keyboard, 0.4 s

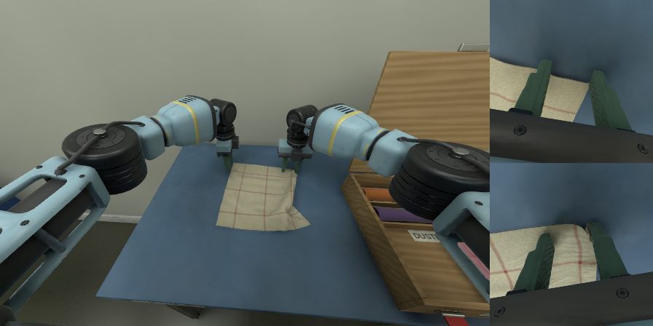R 172 434 449, 1 100 0, 100 -1 -8, 38. L -62 426 476, 5 100 -1, 8 1 100, 40. Base. Head 5 42. Camera 448, 0 67 74, 100 0 0

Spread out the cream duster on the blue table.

L> d13 r6 s12 e1 j2 z25
